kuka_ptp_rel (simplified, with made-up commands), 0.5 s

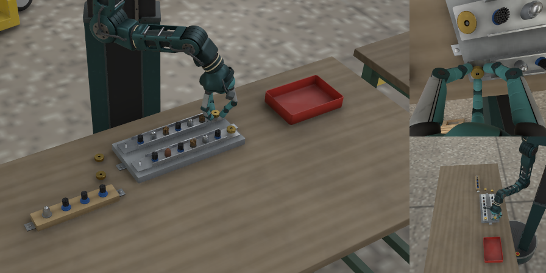R joints -61 -12 114 12 -63 162, 204 267 44, -1 0 -100, -22 -98 0, 26, tips 0 -21 153, 18 11 153, -19 11 153. Torso joints 813. Base. Camera 1784 60 1229, -77 9 -63, 8 100 4

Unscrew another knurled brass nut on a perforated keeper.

PTP_REL {A1 0.04, A2 -0.12, A3 0.04, A4 0.05, A5 0.09, A6 -0.07}
GRIP(3.8)
SET_thumb({thumb_x 0.0, thumb_y 13.7, thumb_z -6.5})
SET_index({index_x -15.7, index_y -9.5, index_z -9.1})
SET_middle({middle_x 15.8, middle_y -9.5, middle_z -8.6})
